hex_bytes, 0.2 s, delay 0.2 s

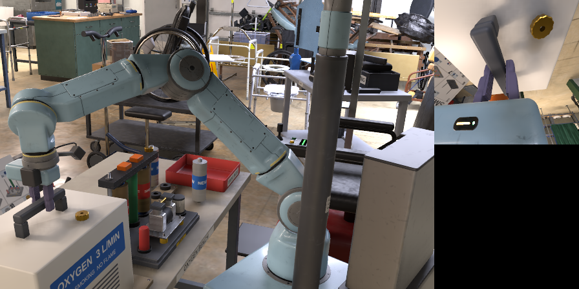R -333 448 889, 5 100 2, 93 -4 -36, 21. Base. Camera 735, 1 32 95, 100 -4 0

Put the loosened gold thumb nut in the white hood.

8A38887D582C7E77D3FFC800800800
